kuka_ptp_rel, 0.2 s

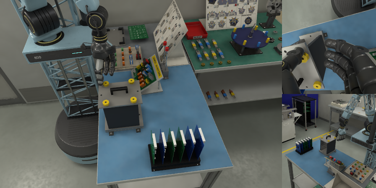R joints -35 11 21 145 -27 26 -81, 306 286 229, 12 -5 -99, -94 32 -13, 52, tips 0 -77 174, 30 -2 168, 0 -1 170, -30 -2 169. Torso joints 629. Base. Camera 1102 379 928, -66 7 -75, 14 99 -4

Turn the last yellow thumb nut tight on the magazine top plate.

PTP_REL {A1 -3.02, A2 1.01, A3 0.93, A4 -1.33, A5 -0.32, A6 1.08, A7 4.03}
GRIP(24.8)
SET_thumb({thumb_x 0.0, thumb_y 18.4, thumb_z -0.9})
